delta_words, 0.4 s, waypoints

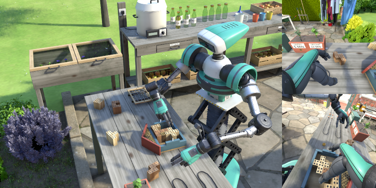R 127 1092 1506, 35 93 13, 16 8 -98, 96, tips 15 -12 123, 24 105 124, 6 106 125, -10 41 66, -21 39 60. L 160 1116 1180, -34 81 47, 81 1 58, 73, tips 15 -2 124, 24 -90 125, 6 -91 125, -10 -40 66, -21 -39 60. Base. Camera 1263, -2 52 86, 100 4 0

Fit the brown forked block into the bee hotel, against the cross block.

R left 62 down 22 away 15 tipaway 10 cw 27t500500499i500500500m500500500r500500500l500500500 L right 0 open 1t500500500i500500500m500500500r500500499l500500500 B500500500
